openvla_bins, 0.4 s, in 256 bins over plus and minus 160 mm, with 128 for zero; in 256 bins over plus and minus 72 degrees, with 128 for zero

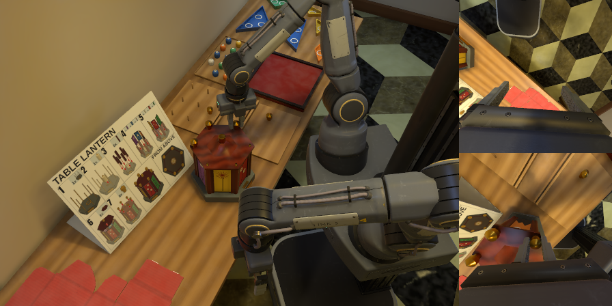R 20 -93 1319, 0 61 79, 96 -22 17, 23. L 50 239 908, 0 61 79, 20 77 -60, 110. Base. Camera 1987, 0 -61 -79

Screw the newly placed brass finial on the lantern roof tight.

128 128 128 128 182 197 0 128 128 128 128 128 128 255 128 128 128
